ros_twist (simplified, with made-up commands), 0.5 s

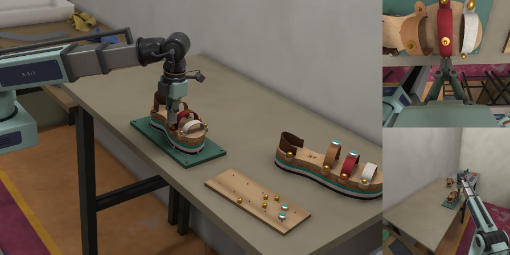R 442 -464 110, 0 0 -100, 0 -100 0, 0. Base. Camera -331 -1505 795, 56 68 -48, 80 -60 7

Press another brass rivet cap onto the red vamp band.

twist: {linear: {x: 0.000, y: 0.000, z: -0.023}, angular: {x: 0.00, y: 0.00, z: 0.00}}
gripper: {position: 0.000}
cmd_vel: {linear: {x: 0.000, y: 0.000}, angular: {z: 0.000}}
